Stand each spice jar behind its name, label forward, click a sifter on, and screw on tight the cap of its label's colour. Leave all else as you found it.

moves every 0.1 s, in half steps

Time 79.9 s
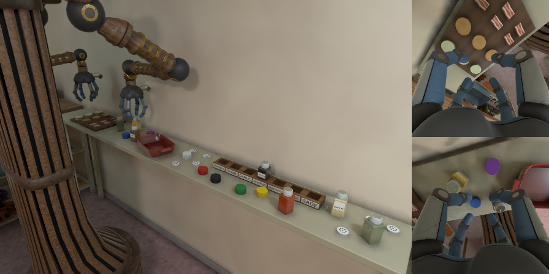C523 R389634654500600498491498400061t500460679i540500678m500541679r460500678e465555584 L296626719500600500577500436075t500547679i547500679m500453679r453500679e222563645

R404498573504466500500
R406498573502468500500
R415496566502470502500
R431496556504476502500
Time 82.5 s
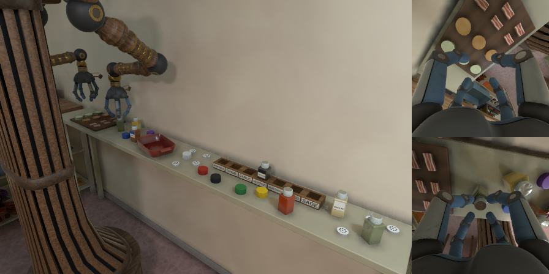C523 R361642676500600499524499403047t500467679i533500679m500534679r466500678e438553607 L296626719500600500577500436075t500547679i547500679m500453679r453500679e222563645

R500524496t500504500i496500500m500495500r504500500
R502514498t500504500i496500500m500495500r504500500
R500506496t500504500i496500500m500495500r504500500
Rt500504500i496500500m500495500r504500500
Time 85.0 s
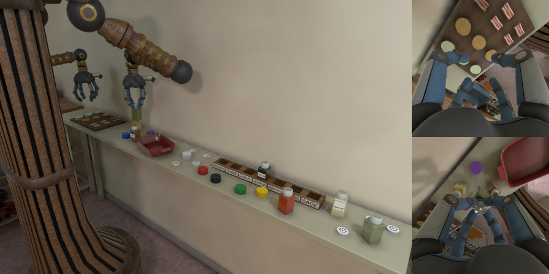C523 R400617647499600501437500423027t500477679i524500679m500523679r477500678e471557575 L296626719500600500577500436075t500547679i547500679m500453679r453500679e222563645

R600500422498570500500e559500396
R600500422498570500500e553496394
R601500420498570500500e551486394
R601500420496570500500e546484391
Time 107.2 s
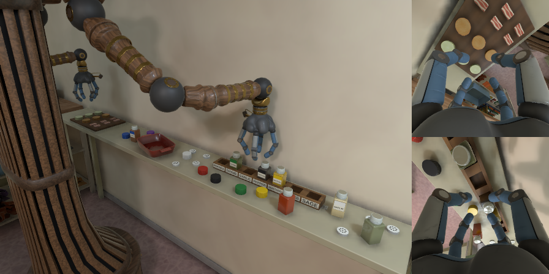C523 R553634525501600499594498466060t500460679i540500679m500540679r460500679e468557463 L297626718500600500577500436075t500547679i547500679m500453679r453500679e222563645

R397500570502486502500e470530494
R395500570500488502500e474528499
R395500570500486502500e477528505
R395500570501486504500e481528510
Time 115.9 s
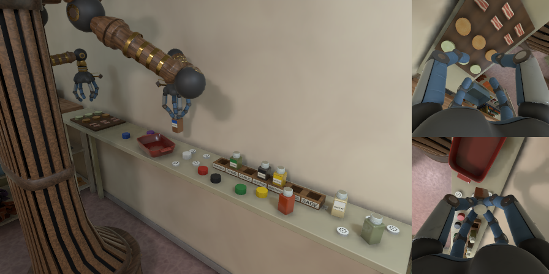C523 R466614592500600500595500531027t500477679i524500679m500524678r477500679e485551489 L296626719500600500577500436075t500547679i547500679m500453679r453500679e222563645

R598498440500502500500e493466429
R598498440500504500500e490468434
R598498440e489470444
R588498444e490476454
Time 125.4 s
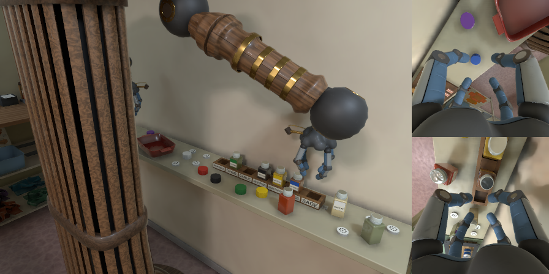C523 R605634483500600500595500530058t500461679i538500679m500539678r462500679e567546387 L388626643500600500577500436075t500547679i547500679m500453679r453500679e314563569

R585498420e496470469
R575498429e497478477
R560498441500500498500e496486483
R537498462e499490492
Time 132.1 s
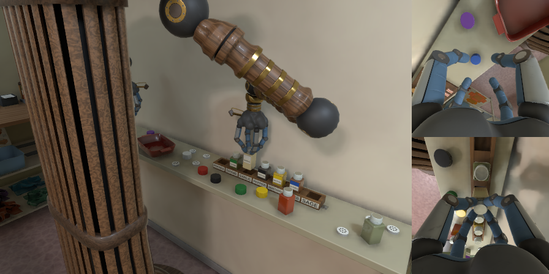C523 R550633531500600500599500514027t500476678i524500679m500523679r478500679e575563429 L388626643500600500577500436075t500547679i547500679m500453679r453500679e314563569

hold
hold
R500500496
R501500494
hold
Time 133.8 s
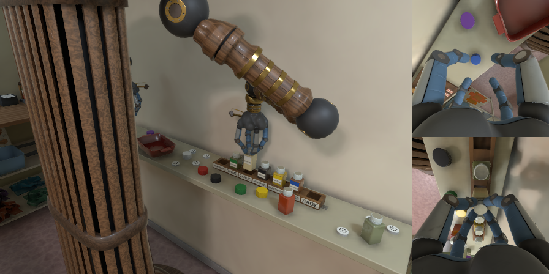C523 R550634531501600500599499512027t500476679i524500679m500523679r478500679e574563429 L388626643500600500577500436075t500547679i547500679m500453679r453500679e314563569

R502514496500502500500
R500518498
R500520498
R500520498
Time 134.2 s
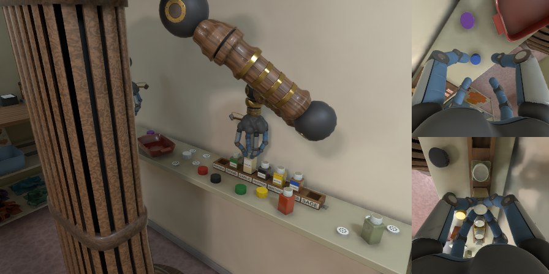C523 R550638531501600500599499511027t500476679i524500679m500523679r478500679e573565429 L388626643500600500577500436075t500547679i547500679m500453679r453500679e314563569

R500520496
R500518496
R500514498
R500510498e501498504
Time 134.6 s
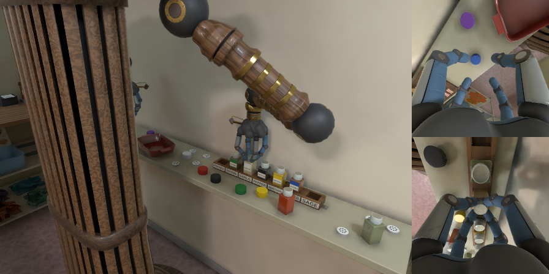C523 R550643531501600500599499512027t500476679i524500679m500523679r478500679e572566429 L388626643500600500577500436075t500547679i547500679m500453679r453500679e314563569

R500506498
R500502498
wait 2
Rt500506497i490501495m500490495r510501495
R499496496t500499500i499500500m500499500r501500500
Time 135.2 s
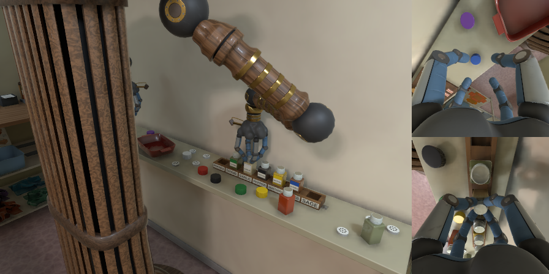C523 R551644531501600500599499512027t500476679i524500679m500523679r477500679e572566429 L388626643500600500577500436075t500547679i547500679m500453679r453500679e314563569

R499494496i501500500m500501500r499500500
R500492498t500499500i501500500m500501500r499500500
R502486496t500498499i502500499m500502499r498500499
R505476493t500497499i502500499m500502499r498500499
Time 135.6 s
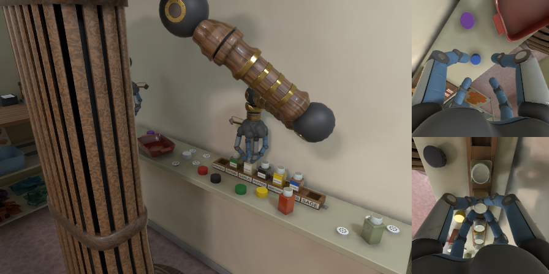C523 R551642530501600500599499512032t500474679i526500679m500525679r475500679e572565428 L388626643500600500577500436075t500547679i547500679m500453679r453500679e314563569

R519464476500502500500t500492500i508500499m500509499r490500499
R536458456500504500500t500487501i513500500m500514500r486500500
R557468432500506500500r487500500e507466430
R573486414500508502500t500494500e499464413
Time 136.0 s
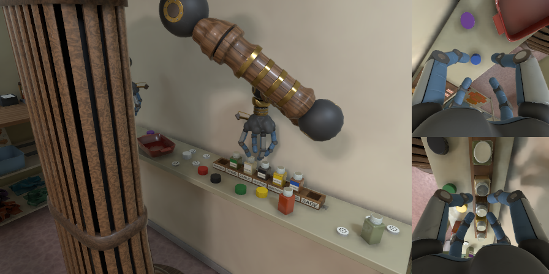C523 R558634522501600500600499509056t500461679i537500678m500537679r463500679e574560418 L388626643500600500577500436075t500547679i547500679m500453679r453500679e314563569

R580496405500508502500m500503500e489466408
R582500405500508500500e483466411
R582500405500510500500e478466417
R580500405498510500500e477466423
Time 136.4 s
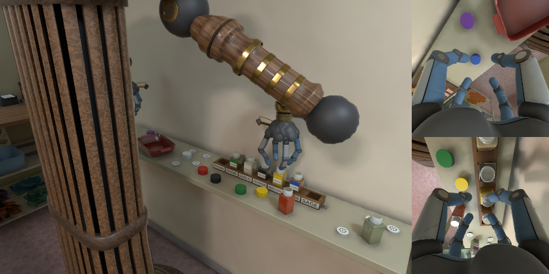C523 R576634501500600501600500502061t500460679i540500679m500540679r460500679e569552397 L388626643500600500577500436075t500547679i547500679m500453679r453500679e314563569

R580500405498508500500e478466431
R582500405500508500500e476468437
R582498405500510498500e475470442
R580498405500510500500e478472451
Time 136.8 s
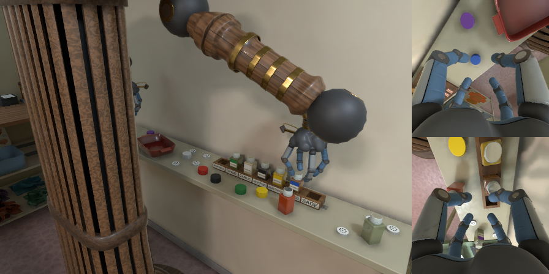C523 R595634480500600500600500495061t500460679i540500679m500540679r460500679e563545382 L388626643500600500577500436075t500547679i547500679m500453679r453500679e314563569

R580498405500508500500e479474457
R582498407498508498500e482474464
R582498407498508498500e487476472
R580500407500508500500e487482476
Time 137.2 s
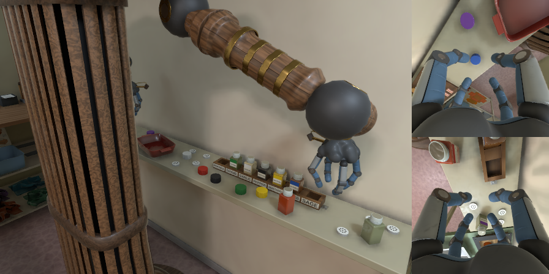C523 R613634459500600500599500489061t500460679i540500679m500540679r459500679e559539373 L388626643500600500577500436075t500547679i547500679m500453679r453500679e314563569

R580498405500510498500e490482481
R578498407498510498500e496482485
R571498416500508498500e499488492
R559498431500506498500e504490499
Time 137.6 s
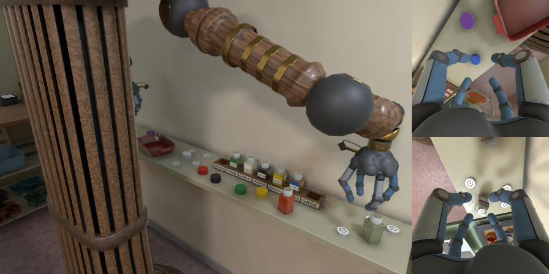C523 R631634439500600501598500482061t500460679i540500679m500540679r459500679e557536369 L388626643500600500577500436075t500547679i547500679m500453679r453500679e314563569

R536498454
R517498478498502498500
R505498493
hold
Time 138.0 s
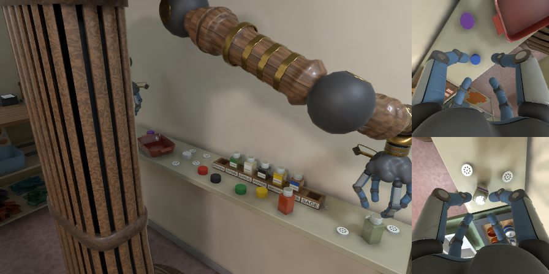C523 R637634432500600500598500480061t500460679i540500679m500540679r459500679e558535369 L388626643500600500577500436075t500547679i547500679m500453679r453500679e314563569

R496498500500500500500
hold
R498498500
hold
hold
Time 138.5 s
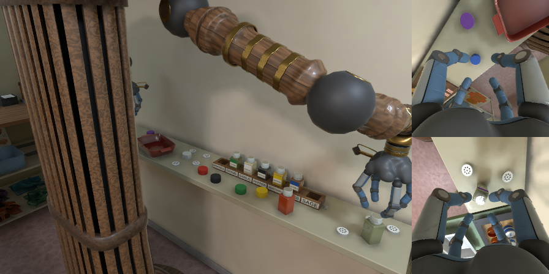C523 R636634432500600500598500480061t500460679i540500679m500540679r459500679e558535369 L388626643500600500577500436075t500547679i547500679m500453679r453500679e314563569

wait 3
R496498501
hold
R496498500
hold
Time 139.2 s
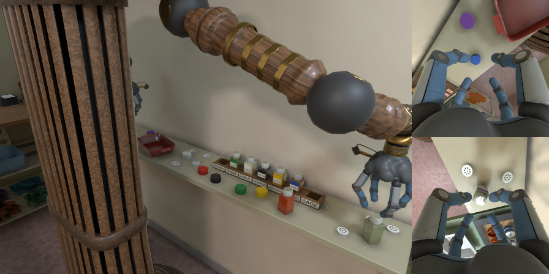C523 R636634432500600500598500480061t500460679i540500679m500540679r459500679e558535369 L388626643500600500577500436075t500547679i547500679m500453679r453500679e314563569

hold
R498504498t500503500i498500500m500498500r502500500
R500512498t500505500i495500500m500495500r504500500
R500522498t500505500r504500500
R500530498t500505500i495500500m500495500r504500500
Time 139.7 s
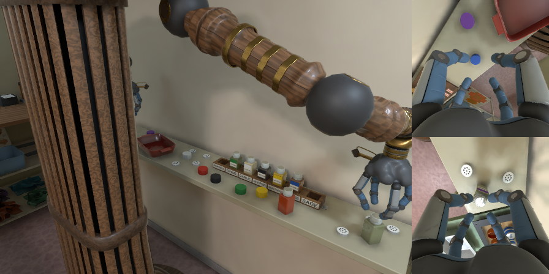C523 R636637432500600500598500480053t500464679i536500679m500536679r463500679e558537370 L388626643500600500577500436075t500547679i547500679m500453679r453500679e314563569

R498532498t500505500i495500500m500495500r504500500
R498532498t500505500i495500500m500495500r504500500
R498524498t500505500i495500500m500495500r505500500
R498516500t500505500i495500500m500495500r505500500
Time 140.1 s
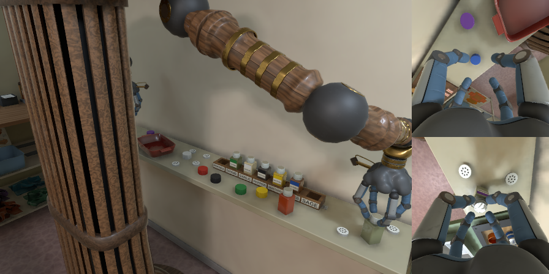C523 R637644432500600500598500480041t500471679i531500679m500531679r467500679e557541372 L388626643500600500577500436075t500547679i547500679m500453679r453500679e314563569

Rt500505500i495500500m500495500r505500500
R496500500t500505500i495500500m500495500r505500500
Rt500505500i495500500m500495500r505500500
Rt500500499i495500500m500495500r505500500
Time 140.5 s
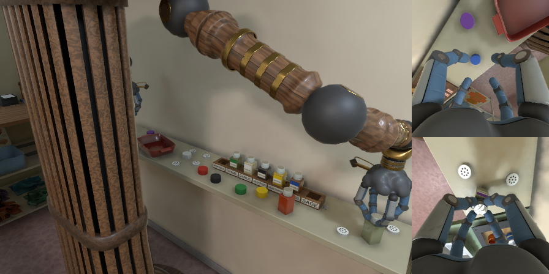C523 R636645432500600500598500480030t500476679i525500679m500526679r473500679e557541372 L388626643500600500577500436075t500547679i547500679m500453679r453500679e314563569

Rt500499500i499500500m500500499r505500500
Ri500500499m500500499r505500500
Rt500506498i492501496m500493497r506500497
Rt500510496i486501494m500486495r511500494
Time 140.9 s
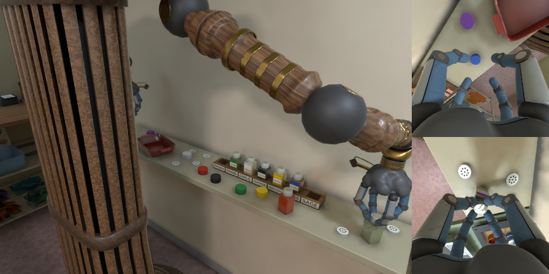C523 R636645432500600500598500480029t500476679i525500679m500524679r477500679e557541372 L388626643500600500577500436075t500547679i547500679m500453679r453500679e314563569

Rt500510496i484500493m500485494r512500493
hold
Ri486500493
R498490500e506488499
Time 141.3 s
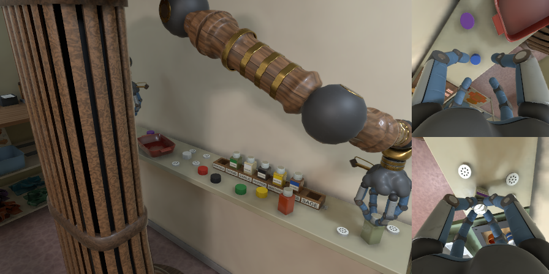C523 R636645432500600500598500480027t500476679i524500679m500523679r477500679e557541372 L388626643500600500577500436075t500547679i547500679m500453679r453500679e314563569

R496476503500494500500t500509495
R490454515500480500500i485500492m500486492
R482438528500466500500i486500493m500486493r511500494
R473448543500446500500t500510495i484500492m501485492r513500493
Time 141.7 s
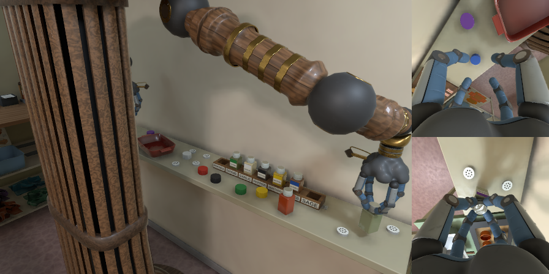C523 R634635436501600500600499500027t500476679i524500679m499523679r477500679e559536370 L388626643500600500577500436075t500547679i547500679m500453679r453500679e314563569

R465468554500432500500t500511494i483500491m501483491r515501492e520468504
R462486560500426500500t500512494i481500490m501481490r516501491e525474513
R462494562500424500500e526480517
R460498562502424502500e528484522
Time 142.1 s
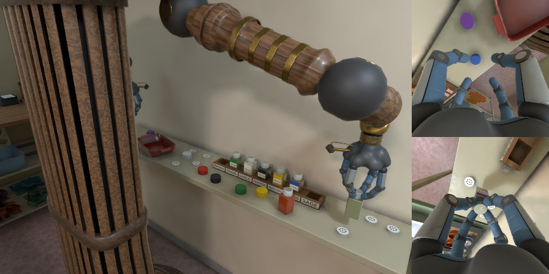C523 R626633450501600500583499555027t500477679i524499679m500523679r477500678e563530372 L388626643500600500577500436075t500547679i547500679m500453679r453500679e314563569

R462496560502424502500e527484524
R462496560500424500500e529480526
R462498562500424500500e532484532
R462498560500424500500e532486534
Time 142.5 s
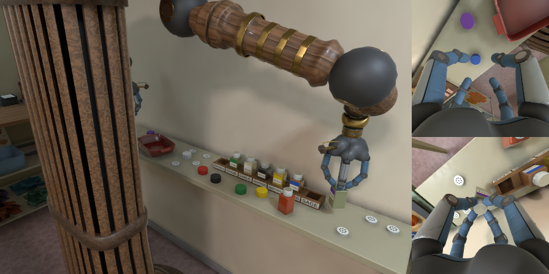C523 R618633464500600500538500593027t500477679i524499679m500523679r477500678e570526378 L388626643500600500577500436075t500547679i547500679m500453679r453500679e314563569

R462496560502424500500e532486536
R462496560502424500500e534480538
R463498558500426500500
R465498554500432500500m500481490r515500492
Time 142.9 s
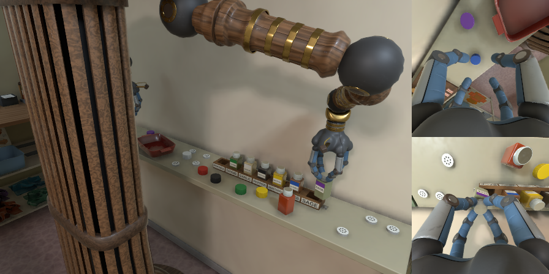C523 R610633478500600500480500598027t500477679i524499679m500523679r477500678e577522386 L388626643500600500577500436075t500547679i547500679m500453679r453500679e314563569

R470498547500442500500
R480496530500462500500
R488496513502480502500
R496496501
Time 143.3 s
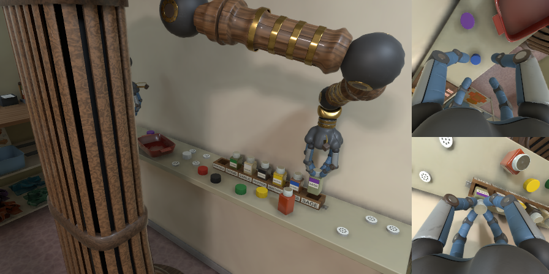C523 R606633484499600500456499590027t500477679i524499679m500523679r477500678e580520391 L388626643500600500577500436075t500547679i547500679m500453679r453500679e314563569

hold
hold
hold
R498498500
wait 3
Ri480501490r514500493
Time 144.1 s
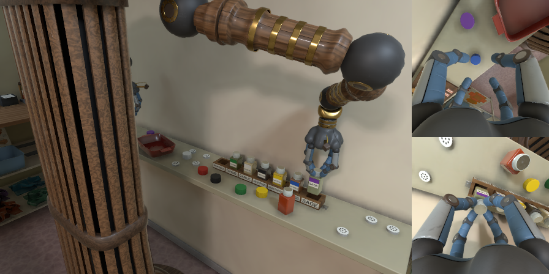C523 R607633484499600501456499590027t500477679i524499679m500523679r477500678e580521391 L388626643500600500577500436075t500547679i547500679m500453679r453500679e314563569

hold
hold
R498502498500498498500
R500504496
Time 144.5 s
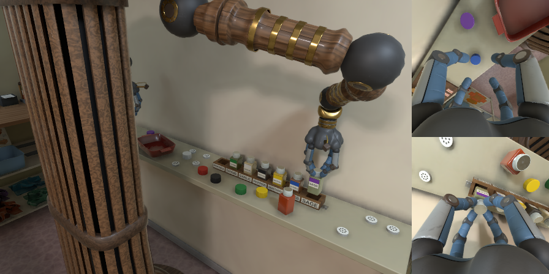C523 R607633483500600501456499590027t500477679i523500679m499523679r477500678e580521391 L388626643500600500577500436075t500547679i547500679m500453679r453500679e314563569

R500510496m500480489
R499514496
R498518498500498500500
R498520498
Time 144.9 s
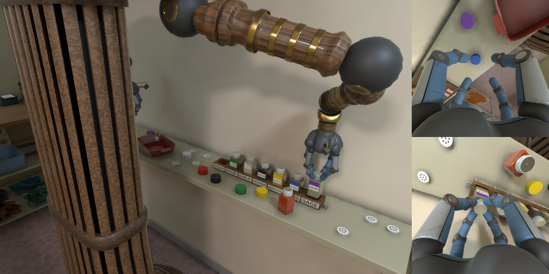C523 R607637483500600501455499589027t500477679i523500679m499523679r477500678e580523391 L388626643500600500577500436075t500547679i547500679m500453679r453500679e314563569

R498520500500500500500
R498520500e504508513
R498518498
R498514498
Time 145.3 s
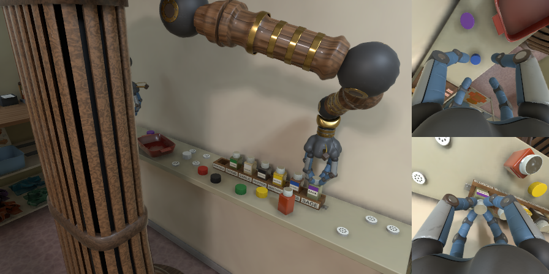C523 R607642483499600500455499589027t500477679i523500679m499523679r477500678e580525393 L388626643500600500577500436075t500547679i547500679m500453679r453500679e314563569

R498510498t499512494i481499489m501480489r514501493
R498506498
hold
R498500500
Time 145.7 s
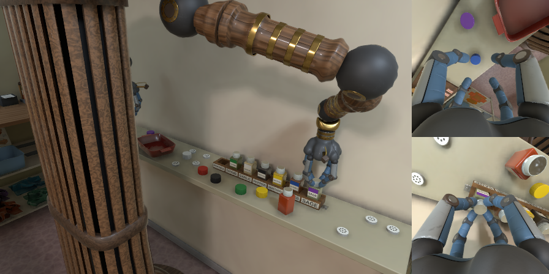C523 R607643483500600500455499589027t500477679i523499679m499523679r477500678e580526393 L388626643500600500577500436075t500547679i547500679m500453679r453500679e314563569

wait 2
Rt499509496i485500493m501485492r510501495
R498496500t500503499i495500498m500495498r504500499
R498494500t500499500i501500500m500501500r499500500
R498492498m500501500
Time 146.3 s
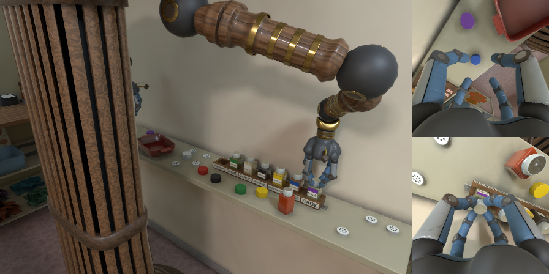C523 R607643483500600500455499589030t500475679i525499680m499525679r475500679e580526393 L388626643500600500577500436075t500547679i547500679m500453679r453500679e314563569

R498486498t500499499i501500499m500501499r498500499
R494478497500496500500t500498499i502500499m500502499r498500499
R479464489500484500500t500494500i506500500m500506500r495500500
R462456483500470500500t500489500i511500500m500511500r489500500
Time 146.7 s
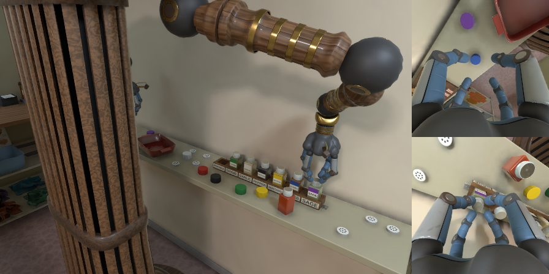C523 R604637482500600500447499585039t500470679i529499679m499529679r471500679e580522391 L388626643500600500577500436075t500547679i547500679m500453679r453500679e314563569

R443468475500452500500t500488500i513500500m501513500r487500500
R428486467500436500500
R418496466500430500500e496462483
R418498466500430500500i502501500
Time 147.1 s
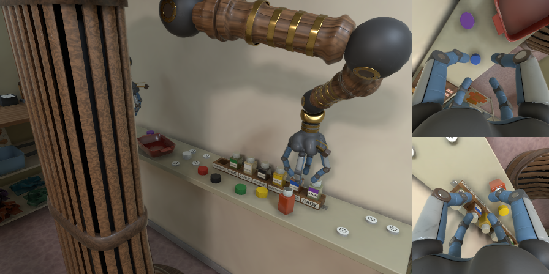C523 R588634475500600500413500550060t500460679i540499679m500540678r460500678e578514385 L388626643500600500577500436075t500547679i547500679m500453679r453500679e314563569

R425498469500436502500
R437498474500446502500
R460500483500466502500
R481500490500484502500
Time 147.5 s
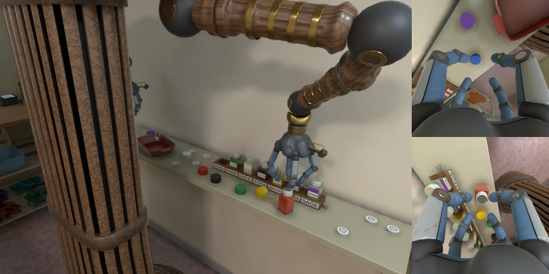C523 R576634470500600500402500517060t500460679i540500679m500540678r460500678e577508382 L388626643500600500577500436075t500547679i547500679m500453679r453500679e314563569

hold
R498498500
R498498500500500500500
hold
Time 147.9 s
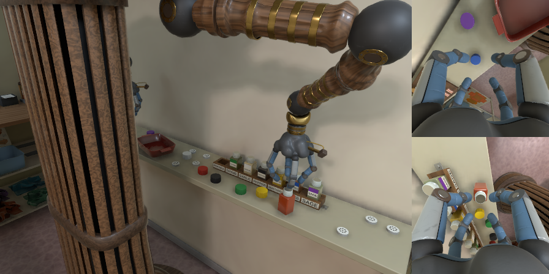C523 R576634470499600500401499516060t500460679i540500679m500540678r460500678e577507383 L388626643500600500577500436075t500547679i547500679m500453679r453500679e314563569

hold
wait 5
R500500498
hold
hold
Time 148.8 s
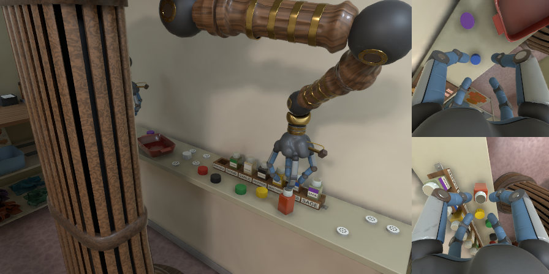C523 R576634470499600500401499516060t500460679i540500679m500540678r460500678e577507383 L388626643500600500577500436075t500547679i547500679m500453679r453500679e314563569

hold
R499506496500494500500t500504500i496500500m500496500r504500500
R500514496500486500500
R500524496500482500500t500504500i496500500m500496500r504500500
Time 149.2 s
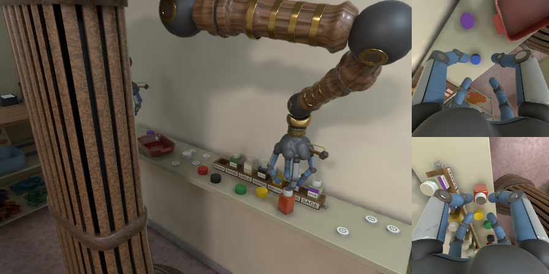C523 R576636470499600500400499509054t500464679i537500679m500537678r463500678e578507383 L388626643500600500577500436075t500547679i547500679m500453679r453500679e314563569

R501530494500480500500t500504500i495500500m500496500r504500500
R501534494500486500500t500504500m500496500r504500500
R500532496t500504500i495500500m500496500r504500500
R498524498500498498500t500504500i495500500m500496500r504500500
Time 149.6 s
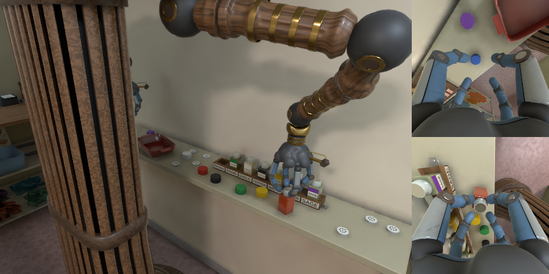C523 R576644469499600500400499501044t500469679i532500679m500532679r467500679e579511386 L388626643500600500577500436075t500547679i547500679m500453679r453500679e314563569

R498516500t500504500i495500500m500496500r504500500
R498508500t500504500i495500500m500496500r504500500
Rt500504500i495500500m500496500r504500500
Rt500504500i495500500m500496500r504500500
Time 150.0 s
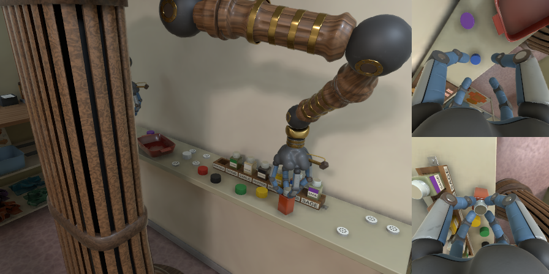C523 R576645469500600500400500500034t500474679i526500679m500528679r472500679e579513386 L388626643500600500577500436075t500547679i547500679m500453679r453500679e314563569

Rt500504500i495500500m500496500r504500500
Rt500504500i495500500m500495500r505500500
Rt500499500i500500499m499500500r505500500
Rt500502498i495500497m500496498r503500498
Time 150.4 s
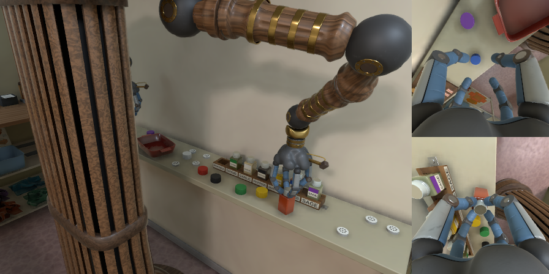C523 R576645469500600500400500500031t500475679i525500679m500526679r475499680e579513386 L388626643500600500577500436075t500547679i547500679m500453679r453500679e314563569

Rt500507496i488500494m500490495r509501495
R498500498t500509496i485500493m500487494r511501494
hold
Rm501488494
